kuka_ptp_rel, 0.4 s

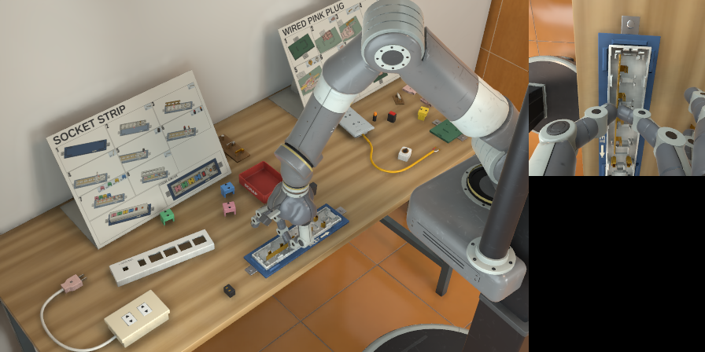R joints -64 39 -20 126 32 21 3, 368 303 45, 5 1 -100, 99 8 5, 0, tips 0 -11 175, 30 95 176, 0 9 178, -30 106 172. Torso joints 811. Base. Camera -527 1008 1318, 60 -42 -68, -58 -82 0

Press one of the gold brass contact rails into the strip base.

PTP_REL {A1 0.74, A2 1.08, A3 1.04, A4 -0.27, A5 0.93, A6 -1.29, A7 -0.12}
GRIP(0.1)
SET_thumb({thumb_x 0.0, thumb_y -2.6, thumb_z 1.4})
SET_middle({middle_x 0.0, middle_y 3.4, middle_z 2.1})
SET_ring({ring_x 0.0, ring_y -1.4, ring_z 1.5})
